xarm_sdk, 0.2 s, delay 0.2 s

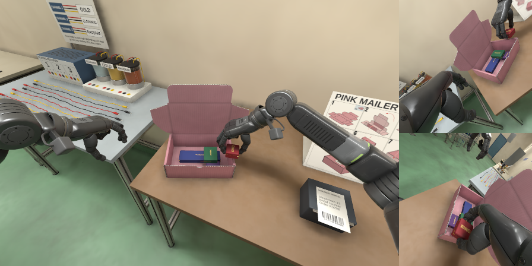R 477 -115 127, 0 0 -100, 19 98 0, 39, tips 15 19 124, 24 74 126, 7 74 125, -10 42 56, -22 41 51. L 421 257 202, 12 -7 -99, -86 50 -14, 59, tips 15 -10 125, 24 -84 126, 6 -83 125, -10 -40 66, -21 -39 60. Base. Head 0 42. Camera 82 1 574, 73 0 -68, 0 -100 0
right.set_servo_cartesian([477.3, -114.9, 126.5, -179.9, -0.2, 168.9])
right.set_gripper_position(347)
right.move_thumb(15.3, 19.4, 124.1)
right.move_index(23.8, 73.7, 125.6)
right.move_middle(6.7, 73.6, 125.0)
right.move_ring(-10.1, 42.3, 55.9)
right.move_little(-22.0, 41.5, 50.8)
left.set_servo_cartesian([420.7, 256.6, 201.8, -171.9, 0.1, -120.2])
left.set_gripper_position(521)
left.move_thumb(14.8, -9.8, 124.6)
left.move_index(23.8, -83.7, 125.5)
left.move_middle(6.0, -83.5, 125.1)
left.move_ring(-9.7, -40.5, 66.1)
left.move_little(-21.3, -39.1, 59.9)
base.move(0.0, 0.0, 0.0)
head.move(-0.1, 42.0)

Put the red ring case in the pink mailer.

right.set_servo_cartesian([483.1, -10.3, 127.1, -180.3, -0.1, 175.6])
right.set_gripper_position(216)
right.move_thumb(17.2, 40.4, 119.2)
right.move_index(22.6, 62.2, 123.5)
right.move_middle(6.3, 63.0, 122.1)
right.move_ring(-10.5, 41.8, 56.5)
right.move_little(-21.7, 41.5, 50.7)
left.set_servo_cartesian([420.8, 257.1, 201.8, -171.8, 0.1, -120.3])
left.set_gripper_position(523)
left.move_thumb(14.8, -9.3, 124.6)
left.move_index(23.7, -83.4, 125.5)
left.move_middle(5.9, -83.2, 125.1)
left.move_ring(-9.8, -40.6, 66.0)
left.move_little(-21.2, -38.5, 59.5)
base.move(-0.1, -0.2, 0.0)
